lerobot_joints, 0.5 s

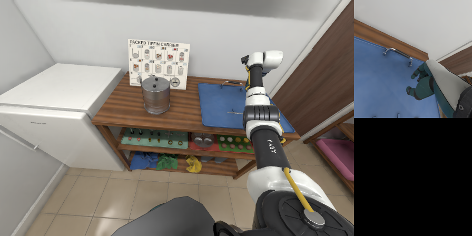R joints 70 48 44 13 -77 14, 528 -727 124, 0 0 -100, 64 -77 0, 14, tips 15 27 124, 15 67 126, 6 44 75, -10 40 66, -21 39 60. Torso joints 233. Base. Head -25 40. Camera 135 -40 508, 60 -32 -73, -42 -91 6
{"j1.pos": 70.4, "j2.pos": 48.0, "j3.pos": 43.6, "j4.pos": 12.9, "j5.pos": -76.7, "j6.pos": 13.9, "grip.pos": 14, "thumb_x.pos": 14.7, "thumb_y.pos": 26.6, "thumb_z.pos": 124.5, "index_x.pos": 15.0, "index_y.pos": 66.9, "index_z.pos": 125.7, "middle_x.pos": 6.3, "middle_y.pos": 43.6, "middle_z.pos": 74.6, "ring_x.pos": -10.0, "ring_y.pos": 40.2, "ring_z.pos": 65.9, "little_x.pos": -21.2, "little_y.pos": 39.1, "little_z.pos": 60.1, "t1.pos": 233.1, "forward.pos": 0.0, "left.pos": 0.0, "turn_left.pos": 0.0, "pan.pos": -25.1, "tilt.pos": 40.0}

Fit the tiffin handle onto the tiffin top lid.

{"j1.pos": 70.2, "j2.pos": 47.9, "j3.pos": 44.2, "j4.pos": 12.8, "j5.pos": -77.0, "j6.pos": 14.1, "grip.pos": 14, "thumb_x.pos": 14.4, "thumb_y.pos": 26.4, "thumb_z.pos": 124.7, "index_x.pos": 14.7, "index_y.pos": 67.2, "index_z.pos": 125.7, "middle_x.pos": 6.3, "middle_y.pos": 43.6, "middle_z.pos": 74.7, "ring_x.pos": -10.0, "ring_y.pos": 40.3, "ring_z.pos": 65.7, "little_x.pos": -21.1, "little_y.pos": 39.9, "little_z.pos": 59.5, "t1.pos": 233.2, "forward.pos": -4.5, "left.pos": -100.7, "turn_left.pos": 6.7, "pan.pos": -25.2, "tilt.pos": 40.0}
